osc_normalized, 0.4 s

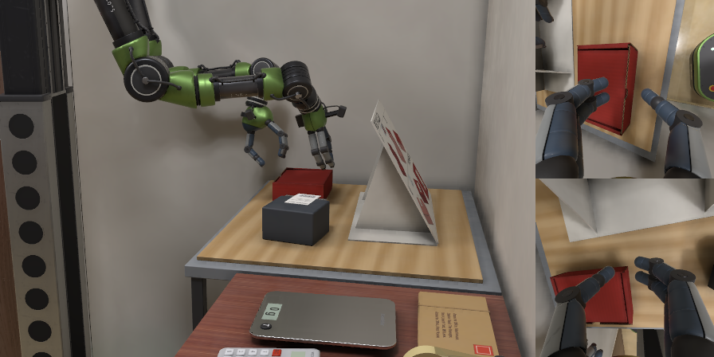R 647 -95 134, 31 3 -95, -25 -96 -11, 27, tips 0 -23 146, 12 22 146, -12 22 147. L 502 31 117, 34 -38 -86, -88 19 -44, 44, tips 0 32 145, 12 -31 146, -12 -28 146. Base. Camera 510 -1699 468, -1 97 -23, 100 1 0

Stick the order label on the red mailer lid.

[-0.162, -0.508, 0.030, -0.723, 0.123, -0.118, 0.57, 0.000, 0.000, 0.000, 0.000, 0.000, 0.000, 0.000, 0.000, 0.000, 0.003, 0.000, -0.001, 0.000, 0.000, 0.000, 0.28, 0.000, 0.000, 0.000, 0.000, 0.000, 0.000, 0.000, 0.000, 0.000, 0.000, 0.000, 0.000]
